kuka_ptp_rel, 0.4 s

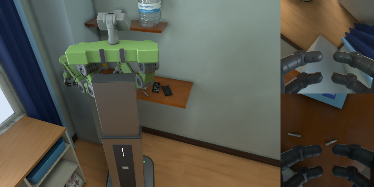R joints -29 19 20 68 137 124 -14, 538 58 963, 10 6 -99, -99 0 -10, 14, tips 18 -15 130, 18 15 131, -18 15 131, -18 -15 130. L joints 45 -15 74 60 105 165 -11, 368 485 1069, 1 0 -100, -34 94 0, 14, tips 18 15 131, 18 -14 130, -18 -14 130, -18 15 130. Torso joints 841. Base. Camera -1094 -211 2093, 79 5 -61, 3 -100 -4

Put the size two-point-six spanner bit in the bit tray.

R: PTP_REL {A1 -0.57, A2 -1.29, A3 3.75, A4 -3.07, A5 -2.61, A6 4.08, A7 -43.06}
R: GRIP(14.0)
L: PTP_REL {A1 -0.01, A2 -0.17, A3 0.89, A4 -0.70, A5 -0.08, A6 0.08, A7 -0.07}
L: GRIP(14.0)
SET_torso({t1 -2.3})
